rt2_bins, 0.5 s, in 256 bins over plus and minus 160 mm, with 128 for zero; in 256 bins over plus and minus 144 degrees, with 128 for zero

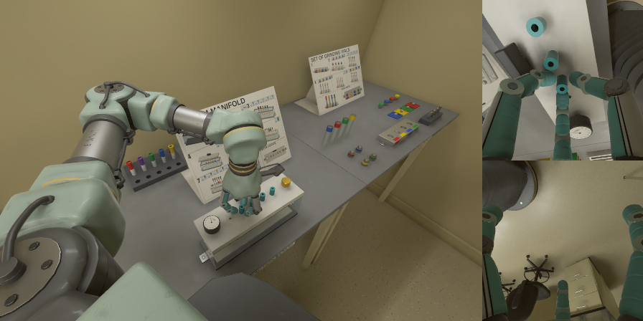R 333 -431 441, 0 0 -100, 14 -99 0, 142, tips 0 -84 145, 73 42 146, -72 42 146. L 365 239 138, -1 1 -100, -15 -99 -1, 20, tips 0 18 146, 16 -9 146, -16 -9 146. Base. Head 35 42. Camera 93 47 612, 60 43 -68, 58 -82 0

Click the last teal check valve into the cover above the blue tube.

0 128 127 128 128 128 128 0 128 128 128 128 128 128 128 128 128 116 174 157 128 128 146 218 128 128 128 128 128 128 128 128 128 128 128 128 128 128
